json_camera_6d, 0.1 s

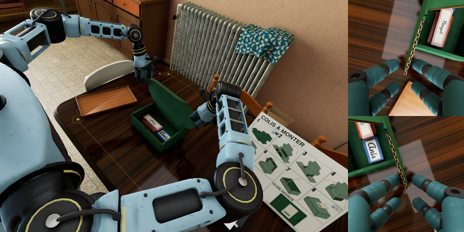R 106 25 739, -25 43 87, 88 -26 39, 15, tips 19 -15 131, 19 16 131, -19 17 131, -19 -16 131. L -134 -179 890, 15 78 61, -49 60 -63, 16, tips 19 16 131, 19 -17 131, -19 -17 130, -19 16 131. Base. Camera 715, 13 -68 -72
{"right": {"position": [0.106, 0.025, 0.739], "rotation": [-0.393, -0.864, 0.315, 0.884, -0.260, 0.388], "gripper": 0.015, "thumb": [0.019, -0.015, 0.131], "index": [0.019, 0.016, 0.131], "middle": [-0.019, 0.017, 0.131], "ring": [-0.019, -0.016, 0.131]}, "left": {"position": [-0.134, -0.179, 0.890], "rotation": [0.856, 0.206, -0.475, -0.494, 0.596, -0.633], "gripper": 0.016, "thumb": [0.019, 0.016, 0.131], "index": [0.019, -0.017, 0.131], "middle": [-0.019, -0.017, 0.130], "ring": [-0.019, 0.016, 0.131]}, "base": [0.000, 0.000, 0.000]}

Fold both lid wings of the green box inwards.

{"right": {"position": [0.104, 0.026, 0.738], "rotation": [-0.380, -0.868, 0.318, 0.892, -0.254, 0.373], "gripper": 0.004, "thumb": [0.019, -0.009, 0.131], "index": [0.019, 0.011, 0.131], "middle": [-0.019, 0.013, 0.131], "ring": [-0.019, -0.009, 0.131]}, "left": {"position": [-0.135, -0.178, 0.889], "rotation": [0.860, 0.194, -0.471, -0.483, 0.608, -0.631], "gripper": 0.008, "thumb": [0.019, 0.010, 0.131], "index": [0.019, -0.013, 0.131], "middle": [-0.019, -0.014, 0.131], "ring": [-0.019, 0.011, 0.131]}, "base": [0.000, 0.000, 0.000]}
